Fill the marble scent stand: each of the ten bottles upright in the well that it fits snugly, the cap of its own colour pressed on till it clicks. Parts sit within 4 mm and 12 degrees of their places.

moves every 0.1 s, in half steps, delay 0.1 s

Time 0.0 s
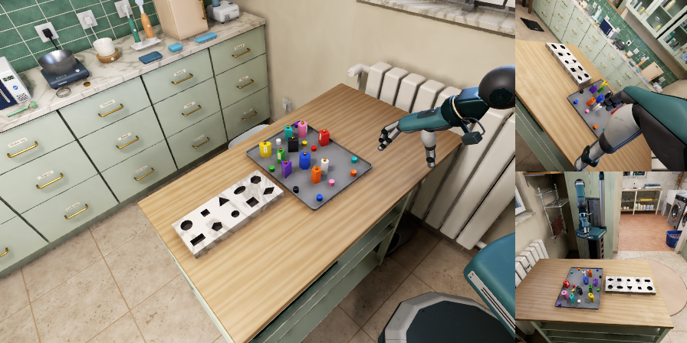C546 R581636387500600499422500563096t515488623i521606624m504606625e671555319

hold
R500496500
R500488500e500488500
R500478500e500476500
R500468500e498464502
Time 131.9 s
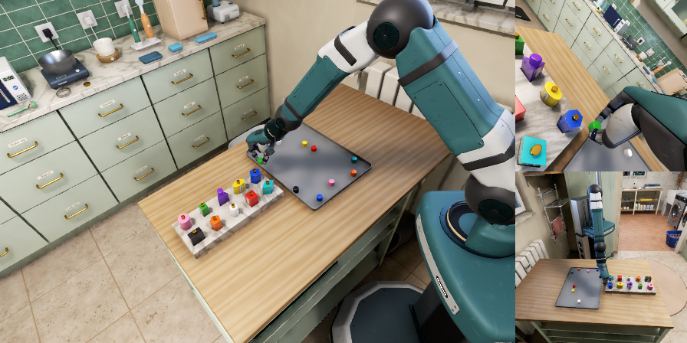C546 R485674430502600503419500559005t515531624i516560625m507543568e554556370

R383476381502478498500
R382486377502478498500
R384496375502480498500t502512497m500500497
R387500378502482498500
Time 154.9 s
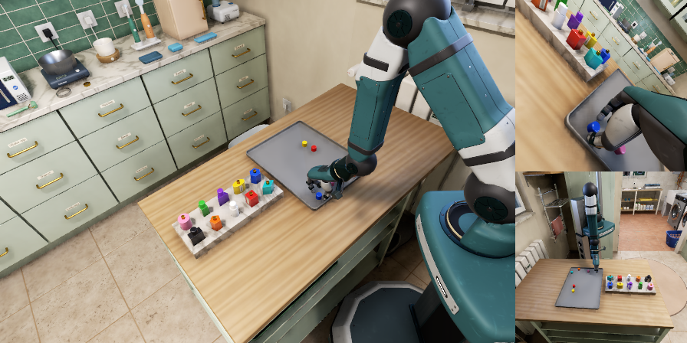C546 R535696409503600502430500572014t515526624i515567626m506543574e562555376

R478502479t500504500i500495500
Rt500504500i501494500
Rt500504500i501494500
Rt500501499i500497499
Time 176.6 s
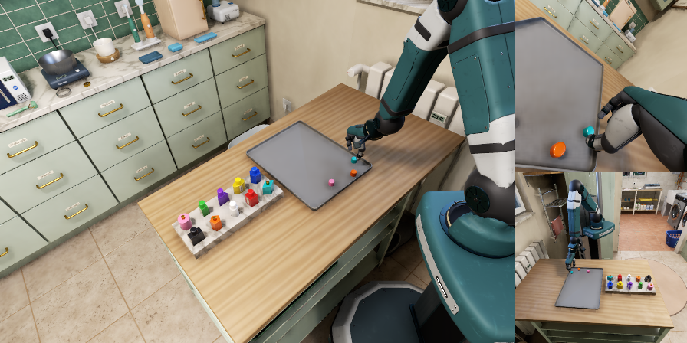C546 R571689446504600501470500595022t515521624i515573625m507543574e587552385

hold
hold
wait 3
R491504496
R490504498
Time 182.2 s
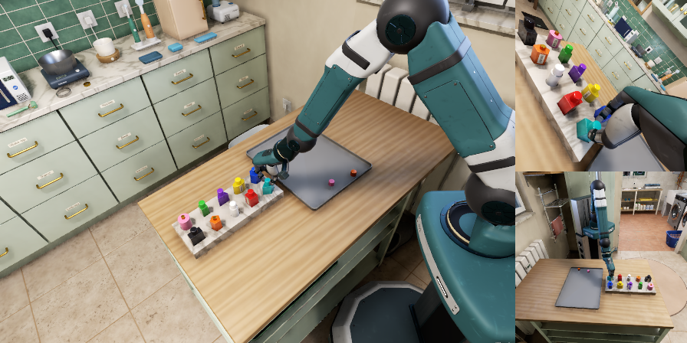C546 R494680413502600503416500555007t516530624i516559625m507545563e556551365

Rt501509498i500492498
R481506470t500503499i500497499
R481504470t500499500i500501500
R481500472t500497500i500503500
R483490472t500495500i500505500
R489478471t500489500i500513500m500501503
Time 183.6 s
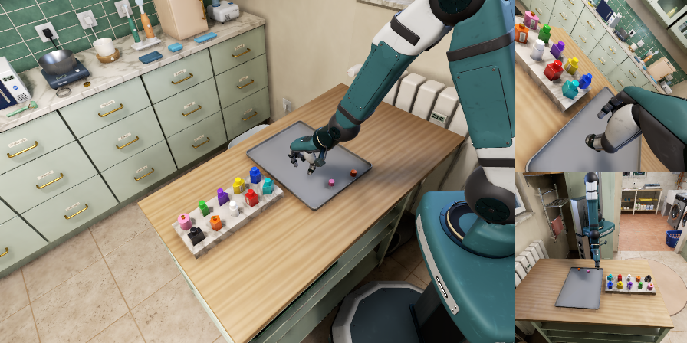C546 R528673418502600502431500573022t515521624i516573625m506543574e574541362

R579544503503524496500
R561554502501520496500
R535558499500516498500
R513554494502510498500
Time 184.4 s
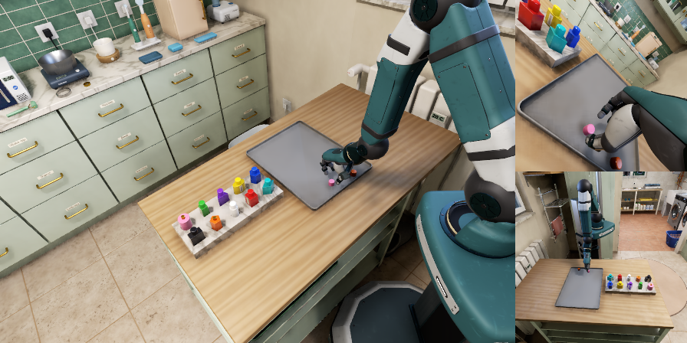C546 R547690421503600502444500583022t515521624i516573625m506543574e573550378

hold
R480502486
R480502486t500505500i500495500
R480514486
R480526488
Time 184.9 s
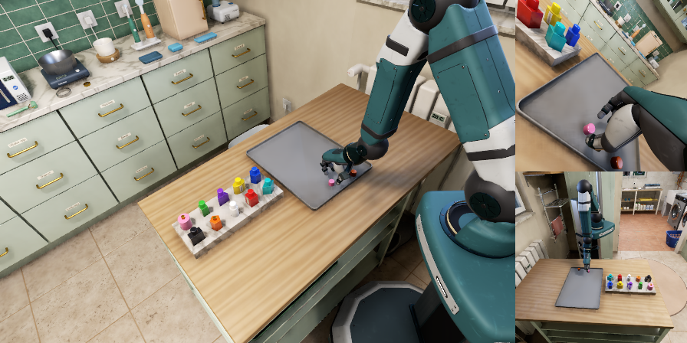C546 R547690422503600502444500583019t515523624i516571625m506543574e573551379

R480530488t499504500i499495500
R480524486i499495500
Rt500503500i500495500
R480504486t500504500i500494500
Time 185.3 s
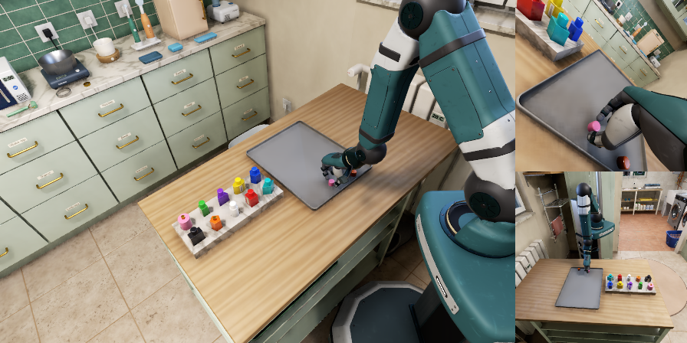C546 R547696422503600502444500583011t515528624i515565626m506543574e571555382

Rt500504500i500494500
Rt500504500i500494500
Rt500502500i500497499
R480500486t501506498i501493497m500500498
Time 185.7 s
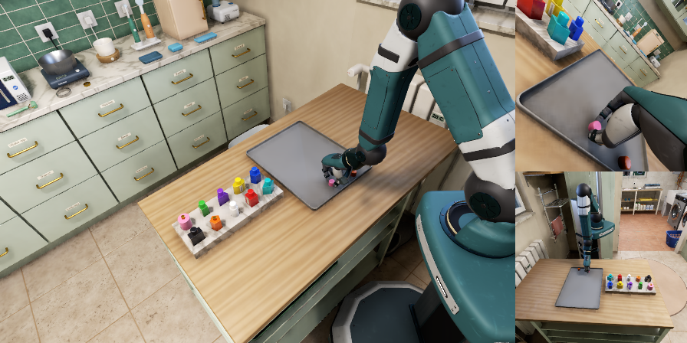C546 R547695422503600502444500583007t515530625i515561626m506543574e571555382

R478486486t501511497i502489496m500500497
R473466482502498498500t501512496
R456444475502494498500t501513497i502489497m500500497
R435434467500488498500m500500497
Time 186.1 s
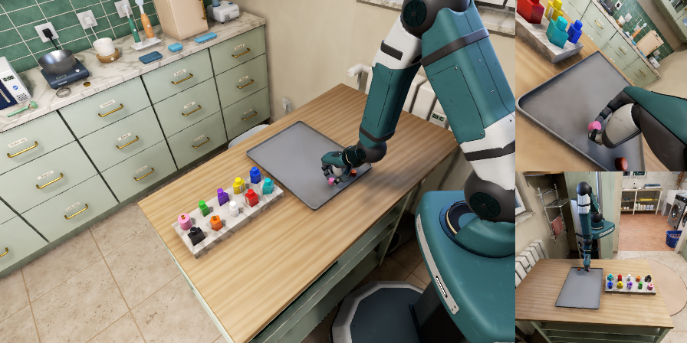C546 R546691422503600503443500582006t515531624i516560625m506544572e573549376

R405432457500480498500i502488496m500500497
R376438447500474498500t502511497m500500497
R357450437500472500500
R349462429500470500500m500500497
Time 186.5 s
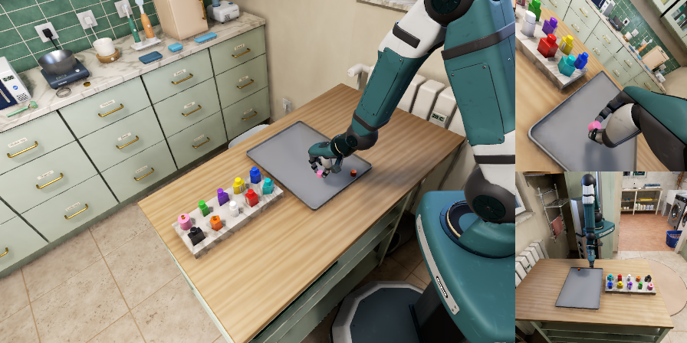C546 R530677417503600503430500572006t515531624i516560626m506544568e572542363

R346474425500470498500
R342482422502472500500m500500497
R341488420502474500500
R343494418500476500500m500501497
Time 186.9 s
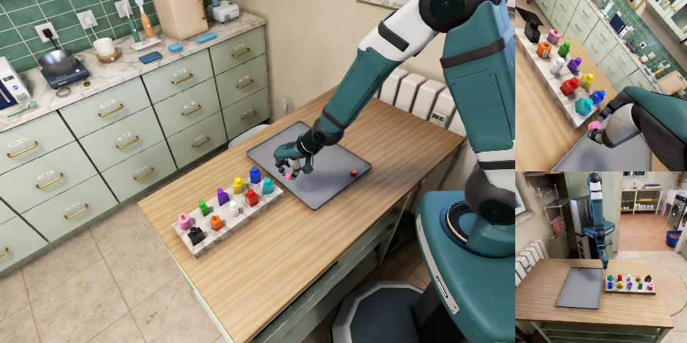C546 R504671408502600503416500555006t515531624i516560625m506544565e564544358

R345498416500478498500
R348500415502480500500
R348502415502482500500
R348504415502484500500
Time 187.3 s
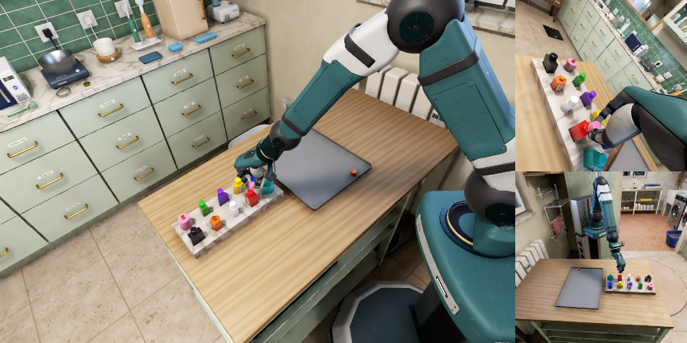C546 R476670399502600503408501540006t515531624i516560625m506545563e551551356

R352506416504484501500
R357508417504486501500
R371512422504488501500
R386516427504492501500
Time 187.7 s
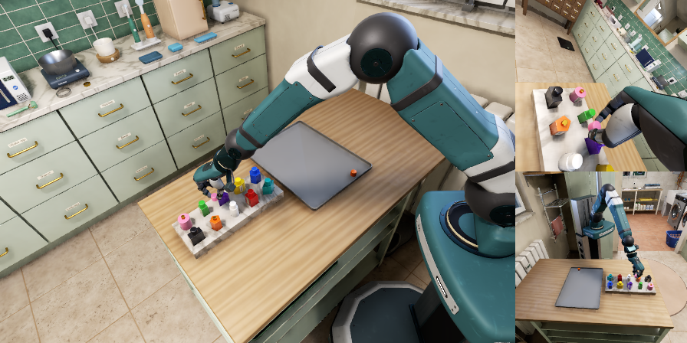C546 R449670390502600503404501528006t515531624i516560625m506545563e538562354

R405518434504494501500
R424520440504496501500
R449522449
R468522455
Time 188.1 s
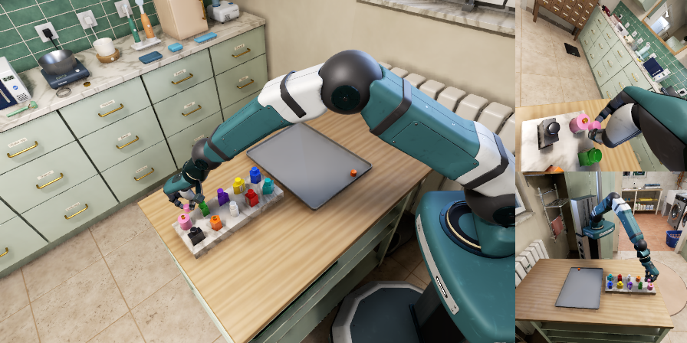C546 R433673385501600503402501522006t515531624i516560625m506545563e531572352

R479514461504502501500
hold
hold
hold
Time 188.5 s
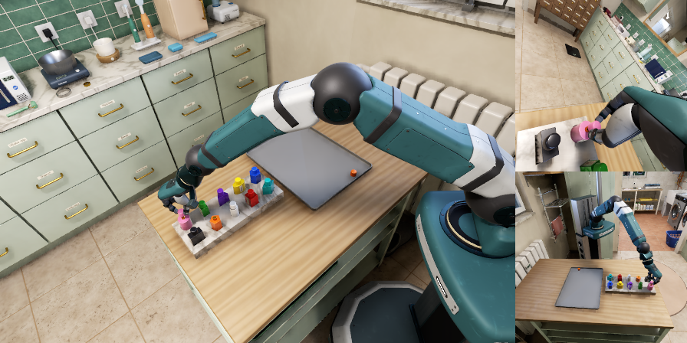C546 R431675384501600503402500522006t515531624i516560625m506545563e529574352

R493506464
R491510462
R491516464
R490518466
R492518466t502512496i501489496
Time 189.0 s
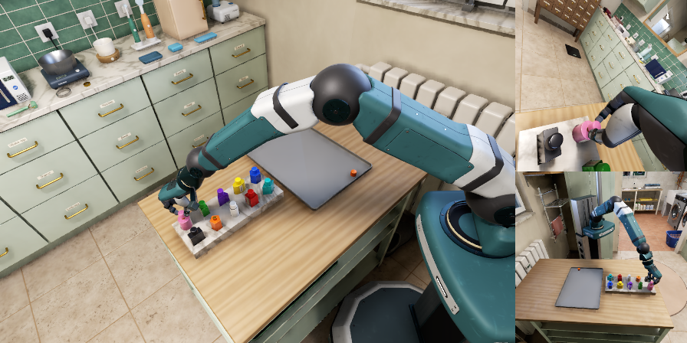C546 R431678383501600503402500522006t515531624i516560625m506545563e529575352

R490516466
R490514466
R492514466
hold
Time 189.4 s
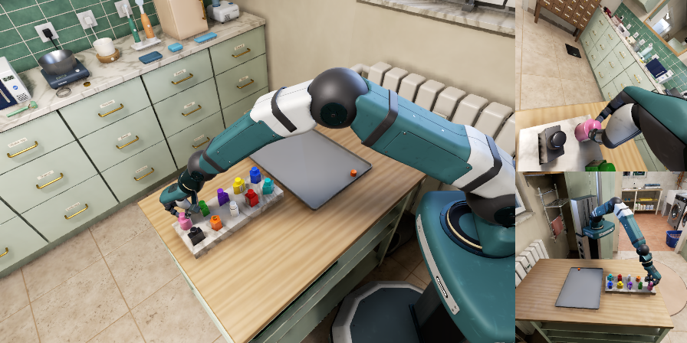C546 R431680383500600503402500522006t515531624i516560625m506545563e528576352

hold
Rt501509498i501492498
R492508466t500503499i500497499
Rt500499500i500501500
R490506466t500497500i500503500
Rt500497500i500503500
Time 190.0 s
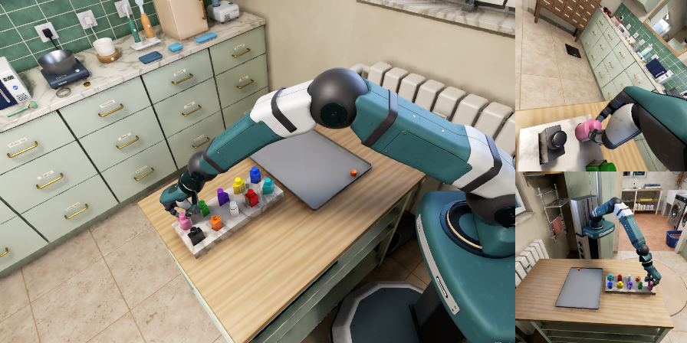C546 R431680383501600503402500522009t515529624i515562625m506545563e528576352

hold
Ri500502500m500500501
Ri499502500m500499505
R492500468m500499504
R492490466i500501500m500499507e497500504
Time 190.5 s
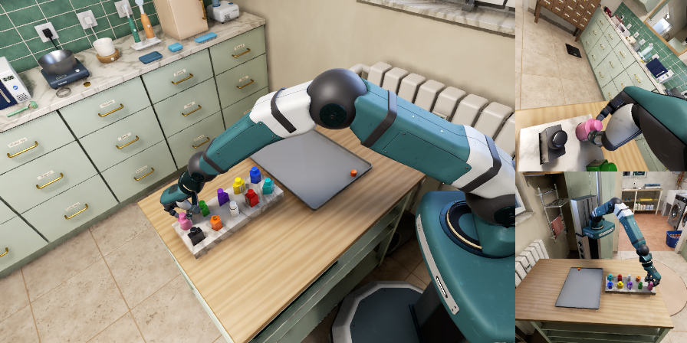C546 R431680383501600503402500522012t515528624i515565625m506544565e528576352

R490474466e497484504
R490460466e495470503
R490458466m500501503e495466505
R490466466m500500502e493472505
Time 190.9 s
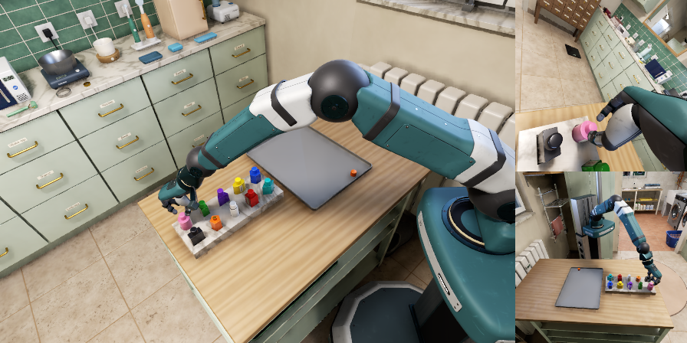C546 R431674384501600503402500522012t515528624i515566625m506543571e528569352

R490482466m500500502
Rm500500502
hold
hold
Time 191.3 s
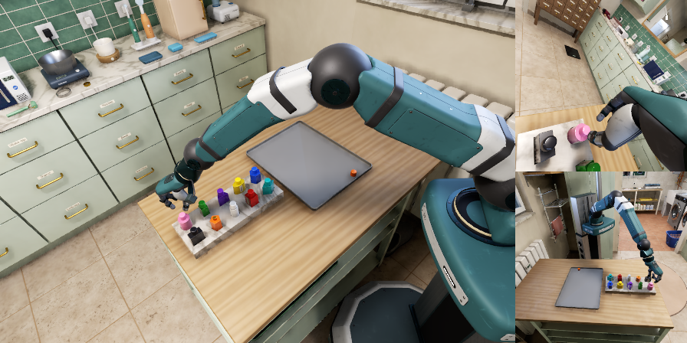C546 R431670384501600503402500522012t515528624i515566625m507543573e528566352

hold
R502500468504504499500t500497501i500503500
R515498474504506499500t500493501i500507500
R536496483502510498500
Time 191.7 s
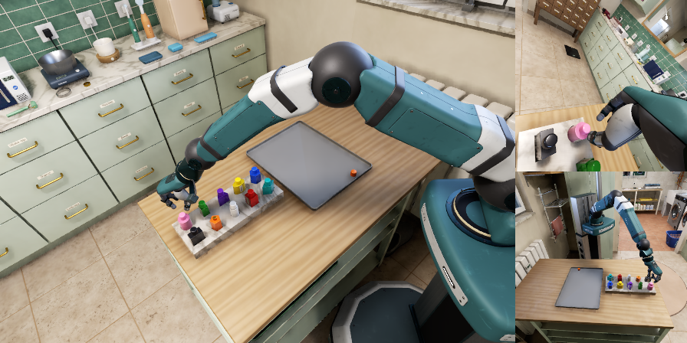C546 R434670384501600503403500523016t515525625i515569625m507544574e530564353

R555498488500514500500t500496500
R576500497498520500500
R593500504496526501500
R604500510494532501500
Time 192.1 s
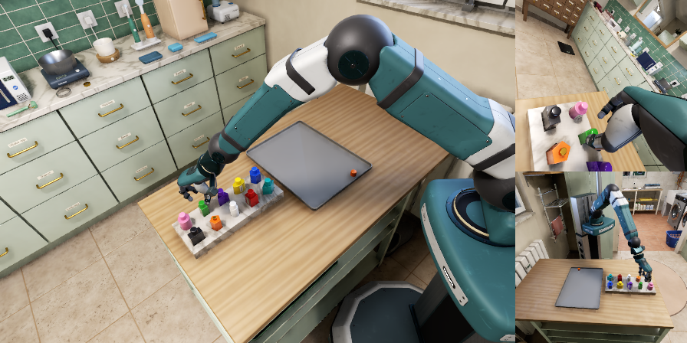C546 R451669390499600499406499534022t515521625i515573625m507544574e537554355

R611500514493536503500
R611500516491538504500
R611502516491542504500
R609502517491544504500
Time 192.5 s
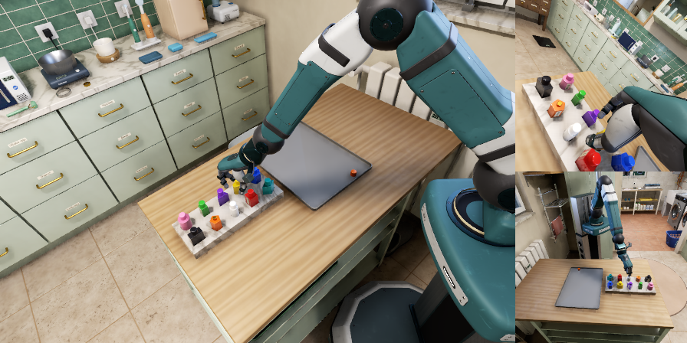C546 R476669399493599492418499557022t515521625i515573625m507544574e549544359

R610502520491546506500
R610502522490548508500
R608504523492550509500
R607506525494550511500
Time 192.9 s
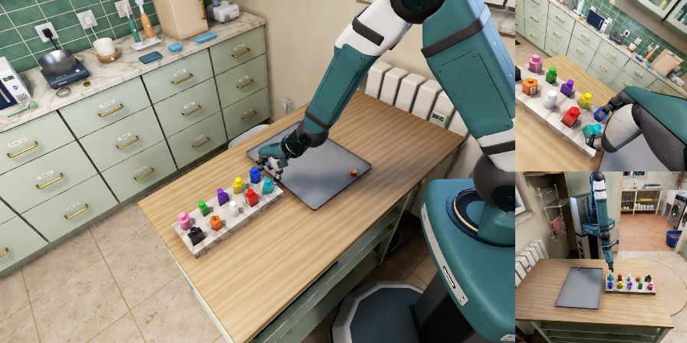C546 R502669409482598487441500581022t515521625i515573625m507544574e560538364

R607508527494552511500
R606510529494552511500
R606514531496552511500
R606518533498552512500
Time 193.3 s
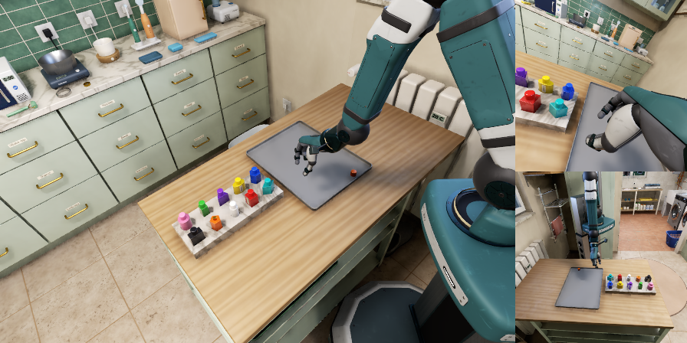C546 R528670418469595491473500596022t515521625i515573625m507544574e570536370

R607522535500552512500
R609530538500550510500
R607538537502548509500
R594548531503542507500
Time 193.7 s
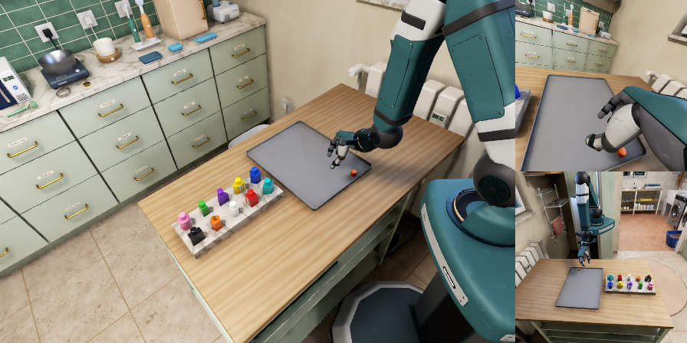C546 R555676428458591505511500599022t515521625i515573625m507544574e579540381

R579554526501534504500
R556558517502524500500
R537556507502514498500
R519548496500508498500
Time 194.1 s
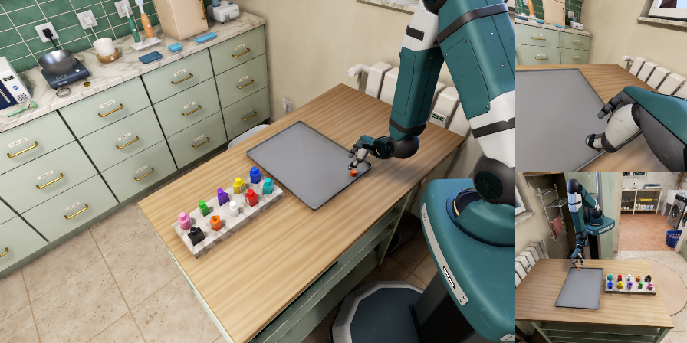C546 R566686432458590511525500597022t515521625i515573625m507544574e583551394

R506536489
R496520489
hold
hold
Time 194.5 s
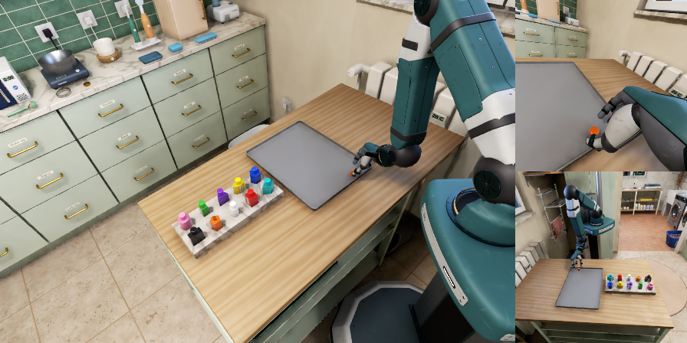C546 R568690431458590511526500596022t515521625i515573625m507544574e584556398

hold
R489516494t501507500i500495500
R491530496
R491532496t500506500i500495500
R489524496t500505500i500495500
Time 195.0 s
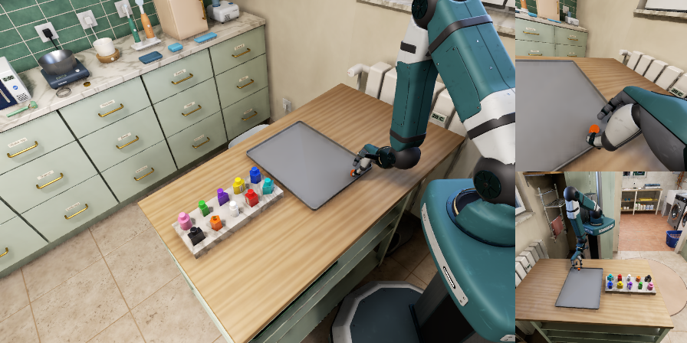C546 R569694431458590511527500596015t516526625i515569626m507544574e583560400

R489514494t500505500i500495500
Ri500495500
Rt500505500i500494500
Rt499505500i500494500
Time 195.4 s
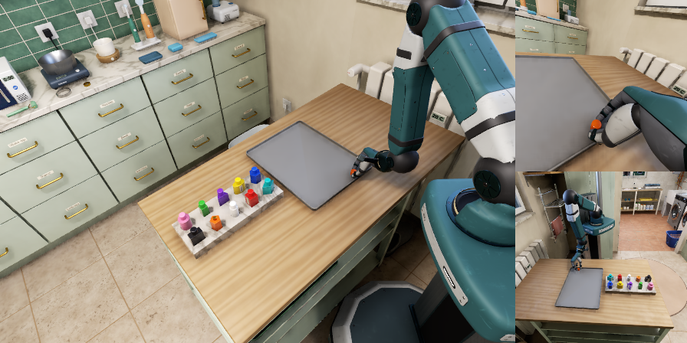C546 R569696431458590511527500596007t516531625i516564626m507544574e583561401

Rt500503499i500497499
Rt500507497i501493497m500500498
Rt501511496i502489496m500500497
Rt501512496i502489496m500500497
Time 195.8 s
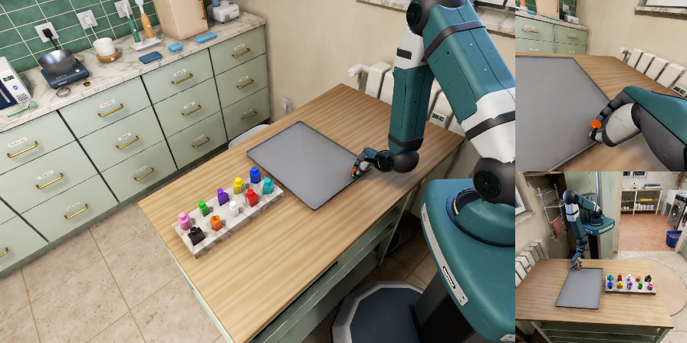C546 R569696431459590511527500596005t515532624i515562625m507544573e583561401

Ri502489497m500500497
Rm500500497
R487500493m500500497
R484488499m500500497
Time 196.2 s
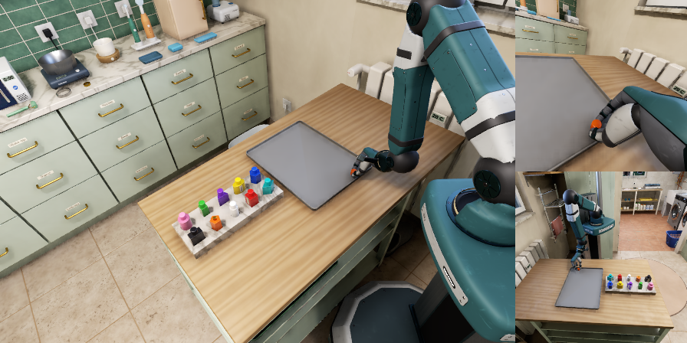C546 R569696431458590511527500596005t515533624i516562625m507544569e583561401

R479472504
R467452500500496500500i501488496m500500497
R453438491500490498500
R425432475502482498500m500500497
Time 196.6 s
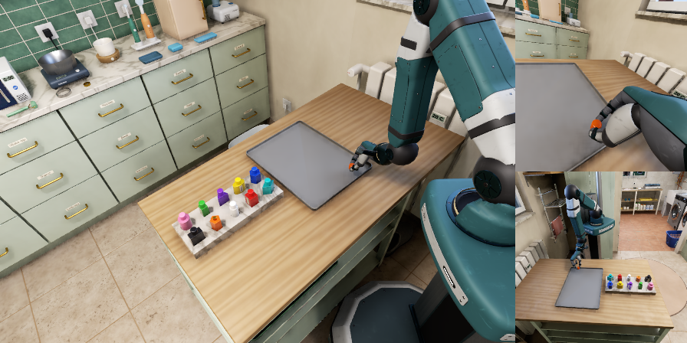C546 R565686432458590510523500597005t515533624i515562625m507544566e583551394

R398434461502476500500
R377446449500472500500
R367458439500468500500m500501499
R361470430500466500500
